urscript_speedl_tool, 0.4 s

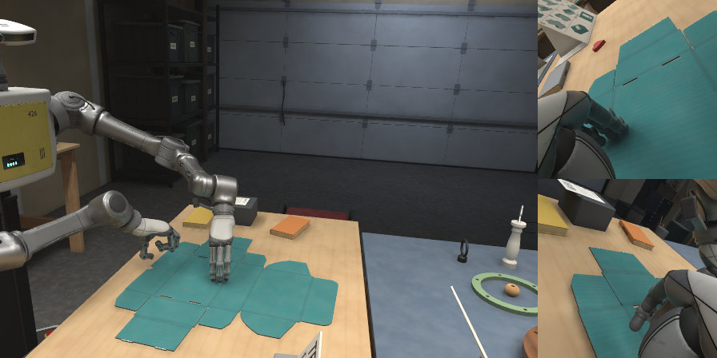R -297 570 1078, 9 98 17, 88 -16 45, 28, tips 15 20 122, 16 82 123, 7 47 80, -11 43 72. L -127 584 1041, 1 100 -2, -8 3 100, 102, tips 9 6 133, 25 -112 135, 7 -113 136, -11 -113 131. Base. Camera 601, 1 29 96, 100 -4 0

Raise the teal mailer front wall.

speedl(in_tool([0.006, -0.001, 0.053, 0.00, 0.01, -0.01]), a=5) # right
rq_move(185) # right
set_thumb([0.000, 0.000, 0.000]) # right
set_index([0.000, 0.000, 0.000]) # right
set_middle([0.000, 0.000, 0.000]) # right
set_ring([0.000, 0.000, 0.000]) # right
speedl(in_tool([-0.001, 0.000, 0.001, 0.00, 0.00, 0.00]), a=5) # left
rq_move(0) # left
set_thumb([0.000, 0.000, 0.000]) # left
set_index([0.000, 0.000, 0.000]) # left
set_middle([-0.002, 0.002, -0.003]) # left
set_ring([0.000, 0.000, 0.000]) # left
set_base([0.000, 0.000, 0.000])
